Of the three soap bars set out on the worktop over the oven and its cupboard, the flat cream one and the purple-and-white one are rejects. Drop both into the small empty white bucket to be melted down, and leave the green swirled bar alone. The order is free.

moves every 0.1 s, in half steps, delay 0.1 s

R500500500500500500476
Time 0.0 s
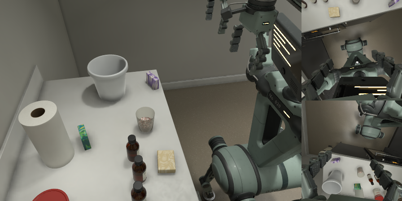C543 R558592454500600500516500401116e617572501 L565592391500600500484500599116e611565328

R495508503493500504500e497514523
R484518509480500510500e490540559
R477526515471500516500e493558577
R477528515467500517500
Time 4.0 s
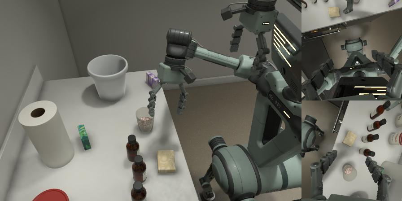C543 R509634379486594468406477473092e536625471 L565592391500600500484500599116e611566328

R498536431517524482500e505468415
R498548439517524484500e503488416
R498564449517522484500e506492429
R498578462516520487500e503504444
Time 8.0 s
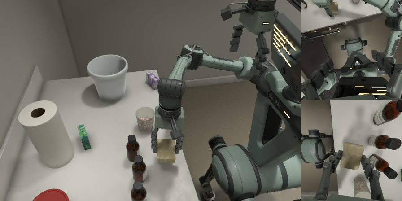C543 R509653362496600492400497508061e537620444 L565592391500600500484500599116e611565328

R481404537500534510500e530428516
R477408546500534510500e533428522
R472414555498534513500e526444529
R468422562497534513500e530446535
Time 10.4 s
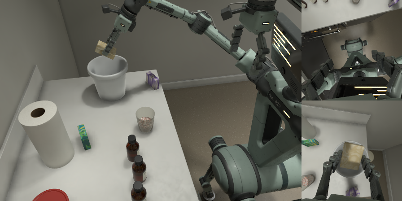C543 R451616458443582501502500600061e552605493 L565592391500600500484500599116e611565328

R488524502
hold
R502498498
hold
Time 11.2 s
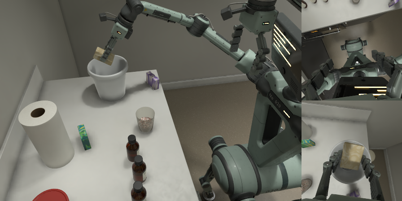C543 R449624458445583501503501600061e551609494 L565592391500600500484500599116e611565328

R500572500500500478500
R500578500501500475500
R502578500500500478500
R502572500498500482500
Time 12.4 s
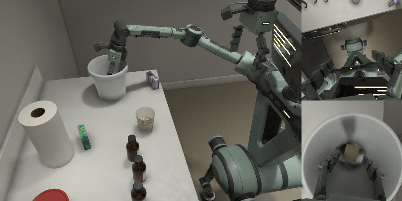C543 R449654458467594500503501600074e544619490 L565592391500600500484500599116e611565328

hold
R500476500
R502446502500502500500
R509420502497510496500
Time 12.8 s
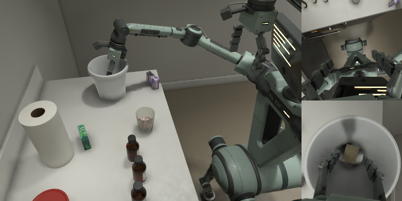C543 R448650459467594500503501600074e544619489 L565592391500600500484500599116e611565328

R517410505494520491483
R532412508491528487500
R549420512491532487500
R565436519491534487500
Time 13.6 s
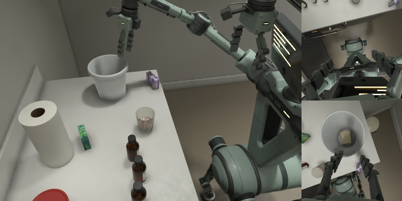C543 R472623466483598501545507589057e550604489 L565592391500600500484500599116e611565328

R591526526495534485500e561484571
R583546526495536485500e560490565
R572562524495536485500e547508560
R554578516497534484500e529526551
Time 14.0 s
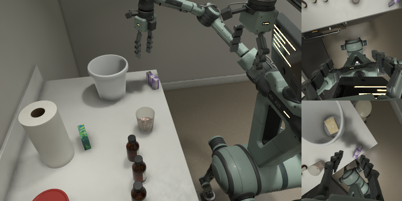C543 R491629471492600501568505573057e564601505 L566592391500600500484500599116e611566328

R537588511497532486500e517534542
R522580506498522492500
R511560502499512496500
R504532499
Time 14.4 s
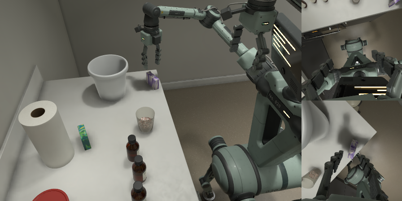C543 R498646474499600500581501558057e568608515 L565592391500600500484500599116e611565328

hold
hold
hold
R500516500
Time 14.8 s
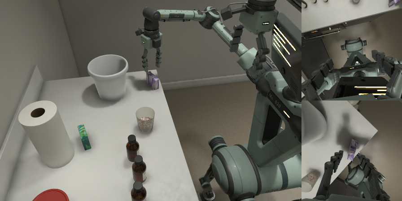C543 R498649474500600500582500557057e569609516 L565592391500600500484500599116e611565328

R500536500500502500500
R500548500
R500550500500502500500
R500542500
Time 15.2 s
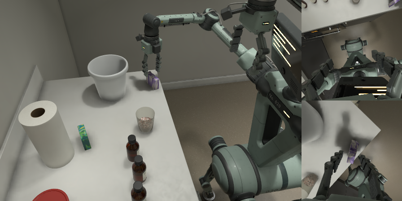C543 R498657473500600500583500556057e569612518 L565592391500600500484500599116e611565328

R500532500
R500526500
R500522500
R500514500
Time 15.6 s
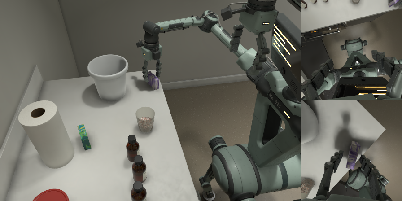C543 R498664473500600500583500556057e569615519 L565592391500600500484500599116e611565328

hold
hold
hold
R500500500500500500460
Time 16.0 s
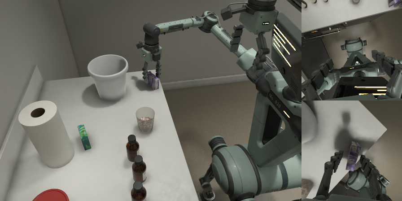C543 R498665473500600500583500556057e569616520 L565592391500600500484500599116e611565328

R500500500500500500460
R500500500500500500460
hold
R500500500500500500464
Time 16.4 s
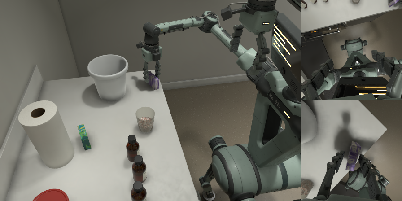C543 R498665473500600500583500556044e569616520 L565592391500600500484500599116e611565328

hold
hold
hold
hold
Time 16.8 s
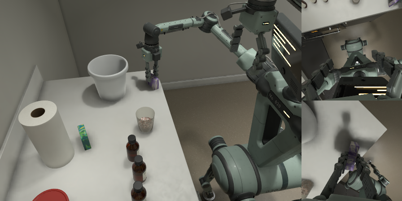C543 R498665473500600500583500556024e569616520 L565592391500600500484500599116e611565328

hold
hold
hold
R500478500
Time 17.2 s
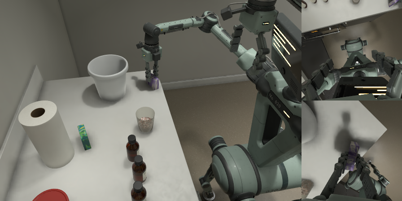C543 R498665473500600500583500556024e569616520 L565592391500600500484500599116e611565328

R500454500e502476489
R498428498504500507500
R498410498509500516500
R494400499513500522500
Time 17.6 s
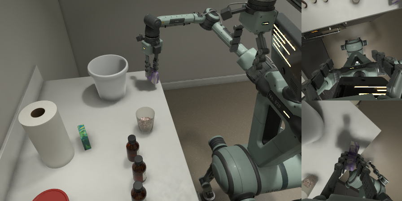C543 R498653473496600502583502556024e569612518 L565592391500600500484500599116e611565328

R487398498513498524500
R478400494511498524500
R467402490513500526500e501452467
R452410485513500526500e496452458
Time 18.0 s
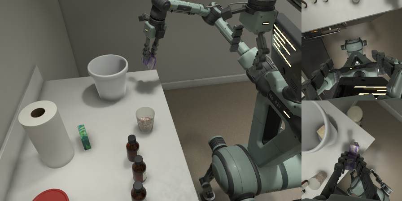C543 R494631473478597510581512557024e571604515 L565592391500600500484500599116e611565328

R439420482513500526500e486458450
R426438476513500526500e479468447
R413454473514498528500e472476444
R406472470514498528500e468486445
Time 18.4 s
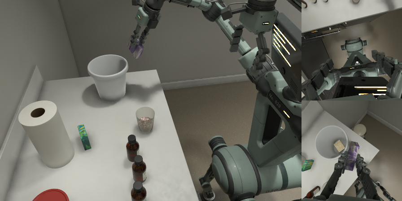C543 R480615468460589520578522559024e568594504 L565592391500600500484500599116e611565328

R402488471511500526500e465494446
R402502471511500524500
R409508472510498520500
R426512476
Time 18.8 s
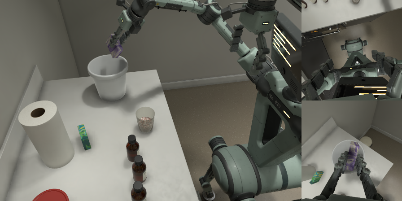C543 R459613461445579527573529562024e560592490 L565592391500600500484500599116e611565328

R447512482
R472508491
R491504498500500502500
hold
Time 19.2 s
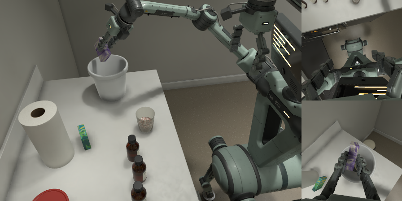C543 R449614458443577528572531562024e554595481 L565592391500600500484500599116e611565328

hold
R500520502497500496500
R500544502494500491500
R500566502493500483500
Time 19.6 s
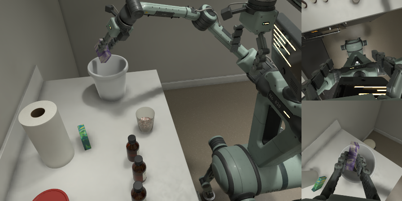C543 R449617458444578527572530562024e554595482 L566592391500600500484500599116e611565328

R500578502489500478500
R500584502489500476500
R500582502489500478500
R500574500493500485500
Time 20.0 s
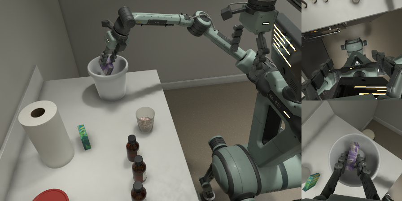C543 R449635459458588521577522560024e549602483 L565592391500600500484500599116e611565328

R500566498494500491517
R500550500
R500536502
R500518500
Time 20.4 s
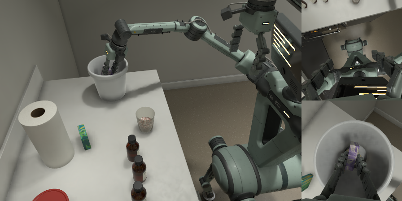C543 R449648459463591518578520559025e546608485 L565592391500600500484500599116e611565328

hold
hold
hold
R500480500500500502500e505486493
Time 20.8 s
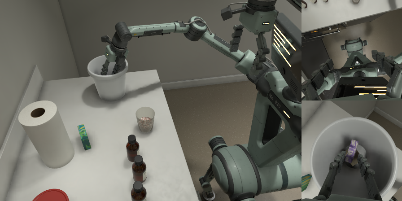C543 R449650459463591518578520559041e546609485 L565592391500600500484500599116e611565328

R500454500503500504500
R500428500506500511500
R500414500510500518540
R498406502510500520540
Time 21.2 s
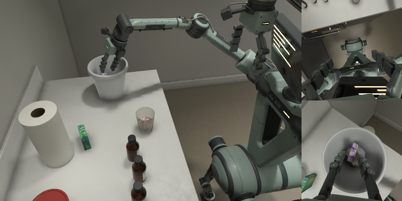C543 R449638459458588521577523560041e548605484 L565592391500600500484500599116e611566328

R500404500510500520540
R504404499510500520540
R512406500510500518540
R533418501506500511540
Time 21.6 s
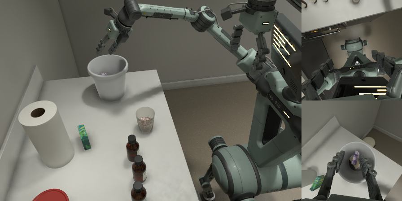C543 R449617459445579527573530562054e553597482 L565592391500600500484500599116e611566328

R551434500501500504540
R549454500500500500540
R541472500500500500529
R522488500
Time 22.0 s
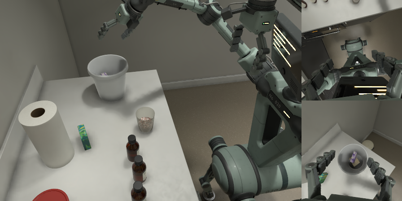C543 R459603459442576528571531563108e559591485 L566592391500600500484500599116e611566328

hold
hold
hold
hold
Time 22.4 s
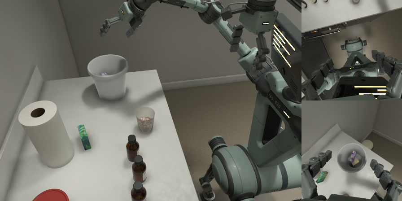C543 R461603459442576528571532562116e561590487 L565592391500600500484500599116e611566328

hold
hold
hold
hold
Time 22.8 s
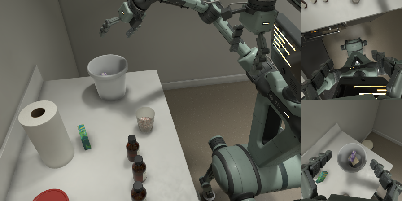C543 R461603459442576528572531562116e561590486 L565592391500600500484500599116e611566328

hold
hold
hold
hold
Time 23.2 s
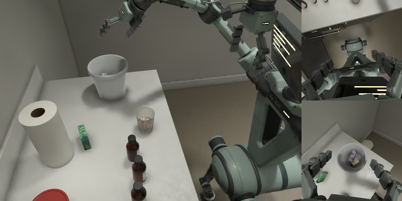C543 R461603459442576528572531562116e561590486 L565592391500600500484500599116e611566328

hold
hold
hold
hold
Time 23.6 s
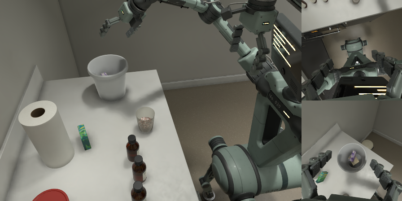C543 R461603459442576528572531562116e561590486 L565592391500600500484500599116e611566328

hold
hold
hold
hold
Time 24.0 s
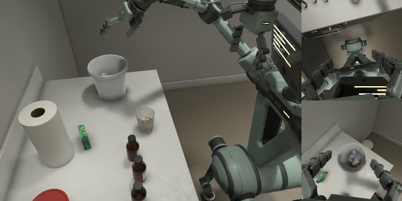C543 R461603459442576528572531562116e561590486 L565592391500600500484500599116e611566328

done
